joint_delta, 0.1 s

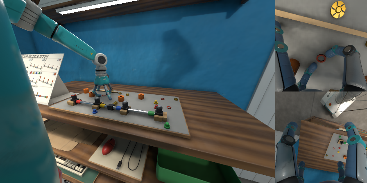R joints 123 34 -79 77 123 -98 -19, 418 -21 360, 0 0 -100, 0 100 0, 126, tips 0 -73 123, 72 0 123, 0 72 123, -72 0 123. L joints 65 101 -94 93 -76 57 0, 351 607 16, 0 1 -100, 100 -3 0, 30, tips 0 22 111, 96 0 108, 0 -22 111, -95 0 110. Torso joints 415. Base. Head 47 19. Camera 141 68 229, 64 69 -33, 73 -68 0

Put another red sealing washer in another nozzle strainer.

L500499500499500499500496t500496500i500500499m500504500r498500498 B500500500
